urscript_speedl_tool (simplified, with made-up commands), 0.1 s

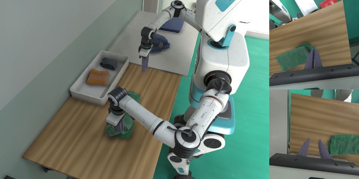R 92 872 1081, 0 100 0, -33 0 -94, 38. L -45 849 585, 2 99 10, -48 10 -87, 4. Base. Camera 1788, 2 70 71, 100 -3 0

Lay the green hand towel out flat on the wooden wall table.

right: speedl(in_tool([0.013, 0.111, 0.062, -0.01, -0.03, 1.12]), a=5)
right: rq_move(185)
left: speedl(in_tool([0.000, 0.000, 0.000, 0.00, 0.00, 0.00]), a=5)
left: rq_move(255)
set_base([0.000, 0.000, 0.00])
